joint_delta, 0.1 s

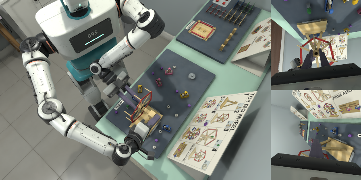R joints 87 16 -99 43 -24 74 -2, 570 28 187, -21 84 -50, 12 -48 -87, 0. L joints 111 -9 -117 114 -124 100 -40, 466 -1 184, 84 22 -49, -25 97 0, 27. Torso joints 359. Base. Camera 744 -178 972, -39 24 -89, 60 80 -5

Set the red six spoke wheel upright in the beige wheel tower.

R500500500499500501499501 L500505496496495493495490 B500500500
